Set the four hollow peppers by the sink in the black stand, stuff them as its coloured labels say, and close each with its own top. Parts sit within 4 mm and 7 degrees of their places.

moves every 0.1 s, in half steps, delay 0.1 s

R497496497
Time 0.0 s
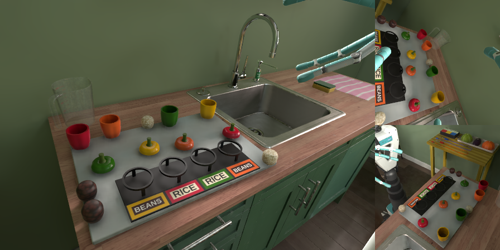C532 R561523369416544532518468593175t500404700i583548700m417548700e675555373

hold
R494496502496502501500
R492494512490504502500e486514508
R486492525480508504500e476514516
R479490539472512505500e465512525
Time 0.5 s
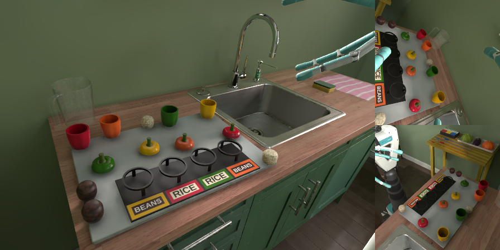C532 R560522370416545531520471594175t500404700i583548700m417548700e674555373

R471494552461514505500e458512530
R463496564455518505500e449506533
R454502574447524502500e444504542
R445508582442528500500e438494544
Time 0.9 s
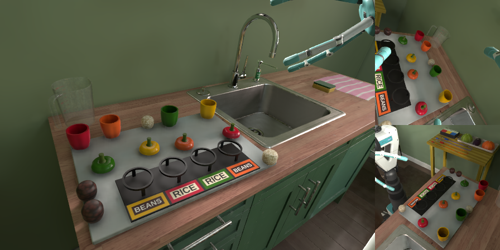C532 R557522378417549528527491596175t500404700i583548700m417548700e668555378

R434518589438532497500
R427526592438536490500
R421538592438542486500e428466546
R418546591441546481500e427456544
